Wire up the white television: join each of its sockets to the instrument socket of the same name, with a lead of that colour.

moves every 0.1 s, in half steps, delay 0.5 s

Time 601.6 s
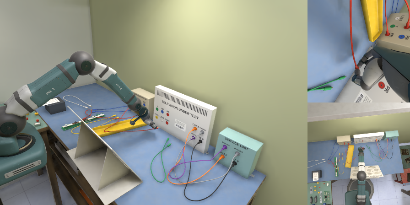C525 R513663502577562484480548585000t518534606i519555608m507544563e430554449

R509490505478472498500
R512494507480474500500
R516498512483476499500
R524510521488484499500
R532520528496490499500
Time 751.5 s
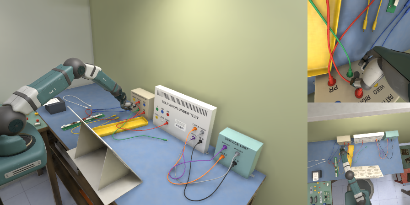C525 R473664565582547533443565550013t517528606i517567608m506544574e411568473

R445498515510520523500
R444506519510524526500
R443508521510524526500
R441508523510524526500
R440508521510524526500
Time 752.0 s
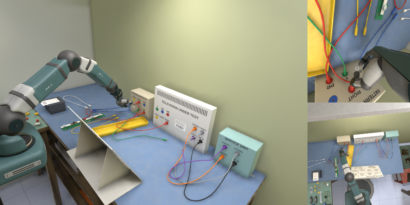C525 R464655562581550531442561554013t517528606i517567608m506544574e406556470

R441508520509526527500
R441508523507526526500
R441508523507524526500
R440510521507524526500
R441508520507526526500
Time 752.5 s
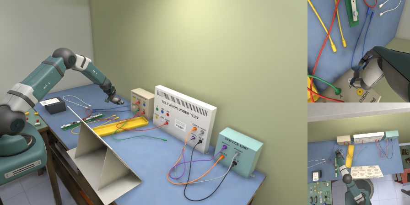C525 R448658567573566519444541572013t517528606i517567608m506544574e400557473

R441508523507526526500
R443508521507526526500
R441508520507524526500
R441508520506524525500
R440512521505526527500
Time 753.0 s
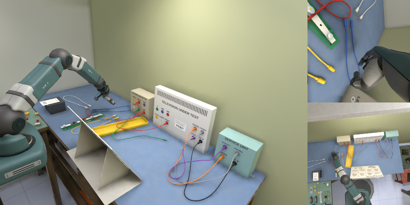C525 R432661572557581509455522587013t517528606i517567608m506544574e395559476

R443514521505526527500
R443514521506526525500
R441518520505526527500
R440520521505526527500
R441524520503526525500
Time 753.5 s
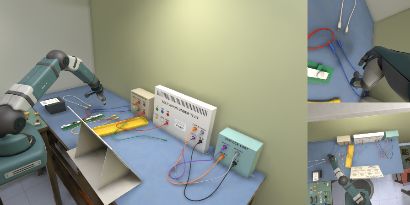C525 R416663577537593502474508596013t517528606i517567608m506544574e390562479

R442528518503526525500
R448530518503524522500
R456528517502520520500
R474518507501512511500
hold
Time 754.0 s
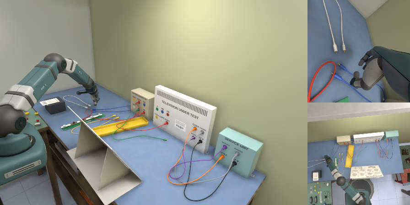C525 R399669583513599500498501600013t517528606i517567608m506544574e385567482

R498500499
hold
R497502500500500500500
R483504502500502503500
R471508505502504507500
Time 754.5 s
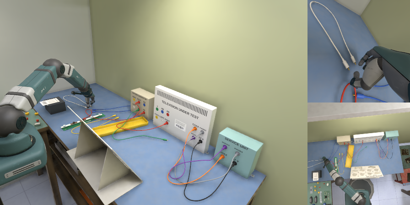C525 R388675587496600500515500599013t517528606i517567608m506544574e381573485

R466510504502506507500
R469512504501506508500
R478516503
R486518502
R493518502502500501500
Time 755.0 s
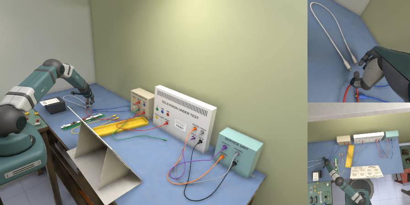C525 R385676587495600501516500599013t517528606i517567608m506544574e380574485

R497514500
hold
R501504498
hold
hold
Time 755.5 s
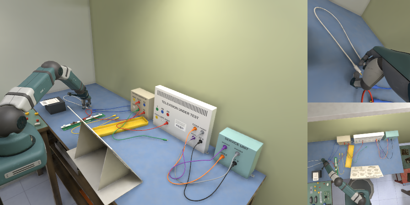C525 R379680588490599502519500598013t517528606i517567608m506544574e378577486

R500500500
hold
R502500501t500505500i500495500
R503498505
R504498508i500495500
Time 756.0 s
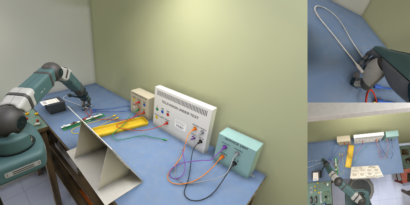C525 R379681588490599502520500598013t517528606i518566608m506544574e378578486

R505498509500502500500i501495500
R505500509t500501500i501495500
R503500510t500502500i501495500
R502498507t500503500i500495500
R500500503t500499500i500499500
R502500501500496497500i500500499
R500500500497486490500m500500499
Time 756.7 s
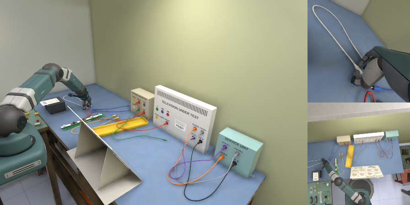C525 R380681590490599502520500598004t518533606i518560608m506544574e378580487

R498500499497478485500t500501499i500499499
R498500499499474482500
R500498497500474480500t500501500
R500498497500472480500
R498500499500472480500
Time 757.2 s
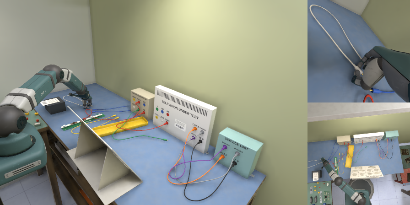C525 R381681591492600502518500598003t517532607i519557608m506544574e378581487

R498500499500472480500
R498500499503474480500m500500499
R498500499506474479500
R497498500506474479500
R497500500506474479500
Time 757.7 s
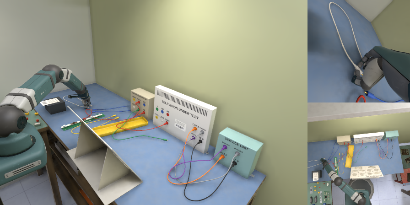C525 R381681590510600501493500600002t517533606i519557608m506544573e377581487

R497500500507474478500
R497500500509474479500
R497500500512476479500
R497500500512476479500
R497500500513478477500
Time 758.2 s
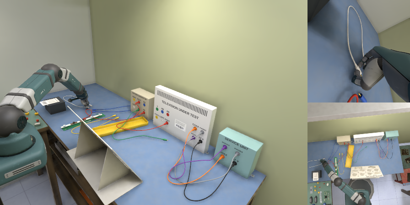C525 R381681591528596510468500595002t517533607i519557608m506544572e376579487

R497500500515478478500
R497500500515482478500
R498500503515484481500
R498502503511488486500
R498506499
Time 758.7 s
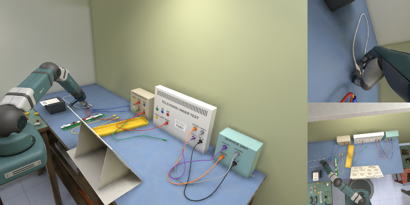C525 R381680592543586527446500584002t517533607i519557608m506544572e375577486

hold
R500506500
hold
hold
Rt501503498i501497499
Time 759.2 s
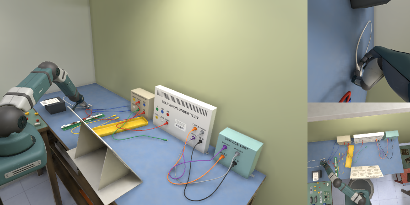C525 R380680593551574544435500576002t517533606i519557608m506544572e374577487

Rt501507497i501494497m500500498
Rt502511495i502490495m500500497
R500502497i502490495m500500497
R501490498t502511495i502489495m500500497
R502476497t501511494m500500497
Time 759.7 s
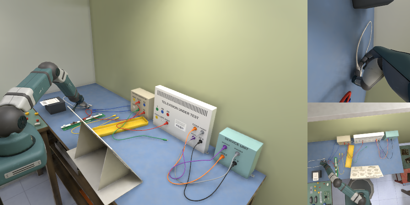C525 R380680593551574544434500576002t517533606i519557607m506544572e374577487

R514456496498500499500t501510495i500491495m500500497
R529446490495500493500t501506497i498494497m500500497
R555454482490500490500t502505498i498495497m500500497
R581468475487500484500
R595476470484498482500m500501498
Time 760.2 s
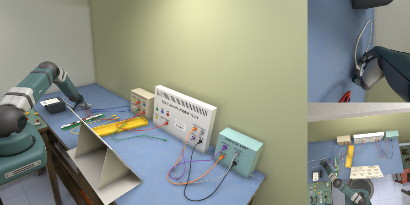C525 R380679593551574544434500576000t517534606i521555608m506544568e374575486

R599480468484498482500
R600484467481498482500t501507496i501494496
R601486465480496484500t501506497i501494497
R604490465481496485500
R603492467481496485500
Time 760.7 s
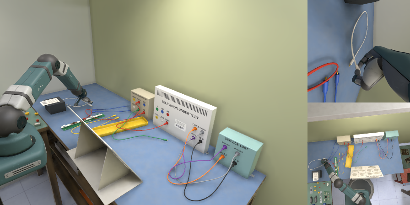C525 R394668588557572539435512575000t517534607i519555608m506544564e380564482

R603496467480496487500i501495497
R604498465480496490500
R604500465480496490500
R603502467480494490500
R599506471481494492500
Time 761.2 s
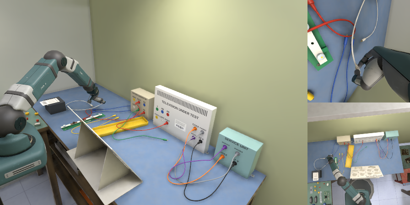C525 R421664578567568528436535568001t518534607i519555608m506545563e391561478

R595510480484496495500
R577518500490498497500
R560524517494500498500
R544522525
R530516524500502500500t501508496i501493497
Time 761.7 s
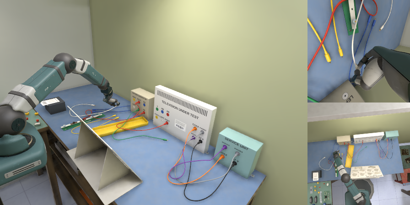C525 R449664569573566520437553556001t518534607i519555608m506545563e403566476

R516506512t501506496i501495497
R506502505t501506497
hold
hold
hold
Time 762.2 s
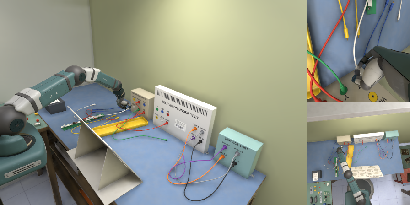C525 R466669572574566515437559551001t518534607i519555608m506545563e410583479

hold
hold
hold
R503498502
R506496505503502500500
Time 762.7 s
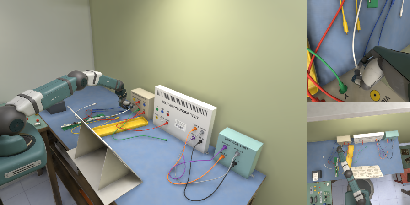C525 R467669573574566515438559552001t518534607i519555608m506545563e411584479

R506498505
R506498505
R506500505
R505504507
R504504508
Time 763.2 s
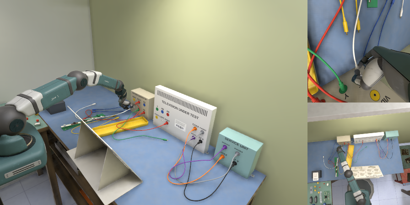C525 R468669573574565515438558552001t518534607i519555608m506545563e411585479

R503504505
R503500505
R505498504t500506496
R505496504t499508496i501493497
R505496504502502501500t499509495i501492496
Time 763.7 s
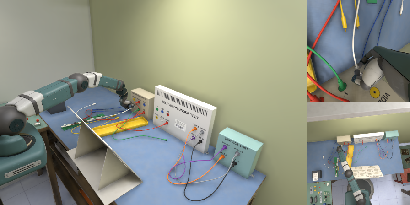C525 R469669575574565515438558553001t518534607i519555608m506545563e411590480

Rt500510495i502491495
R502498504t500511494i502490494
Rt500512494i502489494
hold
R502500501i502489493
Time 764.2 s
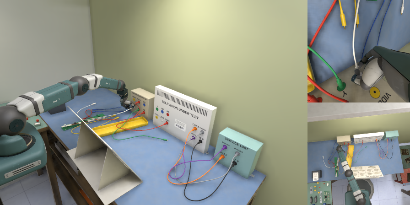C525 R470669576574565515438558553001t518534606i519555608m506545563e411592480

hold
hold
hold
hold
hold
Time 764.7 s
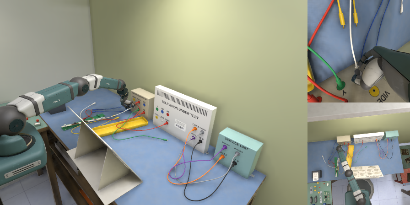C525 R470669576574565515439558554000t518534606i521555608m506545563e411593480

hold
hold
R503500502t501514492i503487492
R506500505500500500500t501517490i503484489
R509500507
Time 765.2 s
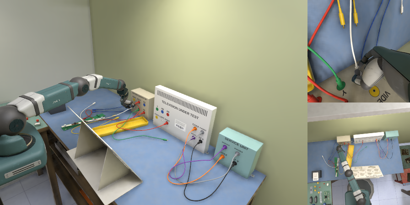C525 R470669576574565515439558554001t518534607i519555608m506545563e411593480

R511500509t501518490i504484489
hold
hold
hold
hold
R504502501t500509495i502491495
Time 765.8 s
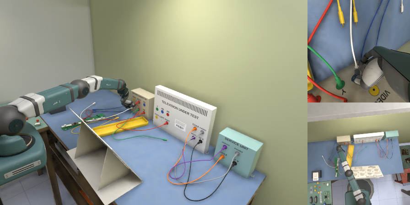C525 R471669577574565514439558554001t519534606i519555608m506545563e412598480

R502502501t499500500i500499500
Rt500498500i500502500
R500500500t500495500i499505500
R494494498t499493499i498512500m500499503
R485488496500498500500t498492500m500499506
R480482497t498498501i499506500
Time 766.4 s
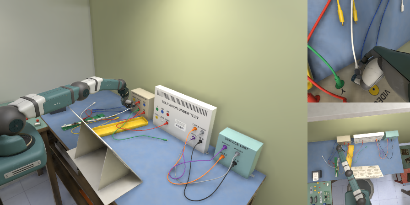C525 R471669577574565515439558554001t519534606i519555608m506545563e412598480

R480482497500498500500m500500506
R481484498500498500500t500502500m500500506
R482484496500498500500
hold
R496496499m500500501
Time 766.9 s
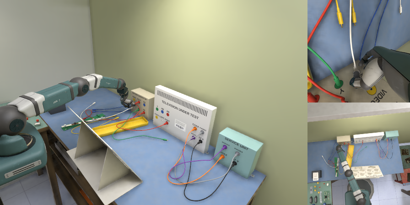C525 R469666577574565515438558554015t518526606i517567608m506544568e411591480

hold
hold
R487484490499498502500t500497500i500502499
R474468482
R460460486502500501500i500502500
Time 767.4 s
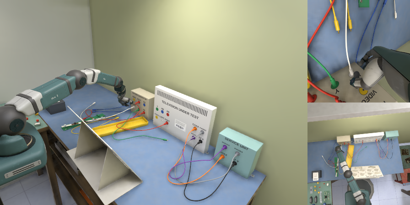C525 R466663576574565517438558553013t518528606i517567608m506543574e409584480

R448468498506502502500
R434486519512506504500
R420504536517508508500
R417516544518510509500
R414520547519510512500
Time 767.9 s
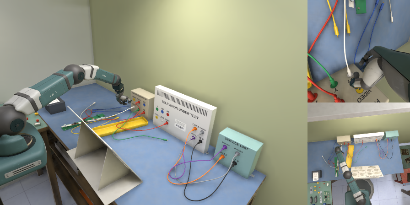C525 R460658574574565517437557553016t518525606i517569607m506543574e407573478

R413520549519508512500
R410520549519508512500
R410520549519508515500
R413520549519508515500
R412520547518508516500
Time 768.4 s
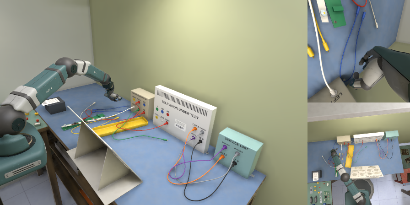C525 R440659583570568522438544565016t518525606i517569608m506543574e398570480

R412520547519508518500
R412522547519508518500
R416524546516506518500
R424526542515506517500
R438526533513504516500
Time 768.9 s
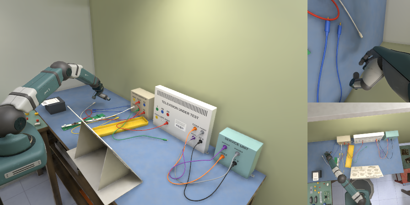C525 R416665597562573528439523576016t518525606i517569608m506543574e388577485

R462516519
R485506506503500502500
R497500500
hold
R498502499
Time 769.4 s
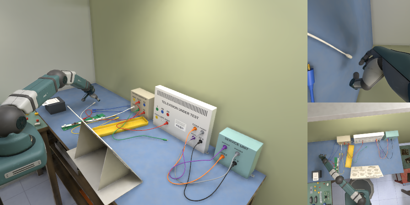C525 R395671608552578535442502581016t518525606i517569608m506543574e380590489

R491512495
R485522496500498500500
R485528496
R490528497
R494524498
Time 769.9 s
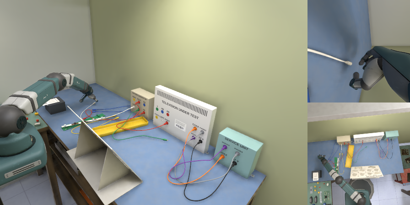C525 R393672609551578536442500581016t518525606i517569608m506543574e379591489

R498518499
R500508500
R500502500500500500500
R500500500
hold
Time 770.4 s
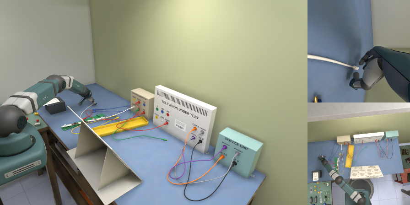C525 R390679608551578537441500581016t518525606i517569608m506543574e378595489

R501500498t500505500i500495500
R508500496
R515498494500502500500i501495500
R517498491500502500500i501495500
R517498488500502500500t500501500i501495500
R516500487500502500500t500502500i500495500
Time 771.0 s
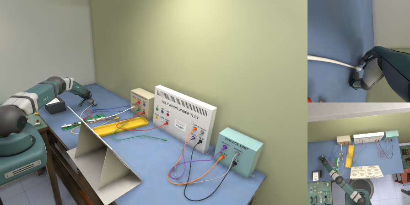C525 R390680608551578537441500581015t518526606i517568608m506543574e378596489

R514500488500502500500t500503500i500495500
R508502493t500503500i500495500
Rt500503500i501495500
R501504498t500499500i500499500
Ri500500499
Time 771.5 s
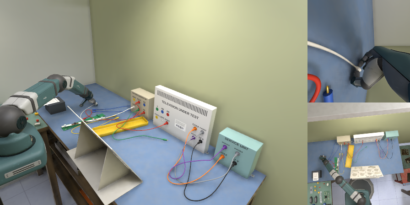C525 R394680606551578536443500582006t518531606i518560608m506543574e380593489

Rt500500499i500499499m500500499
Rt500501500
Rt500502500i500497500
Rt501505498i501495498m500500498
Rt501509496i502491496m500500497
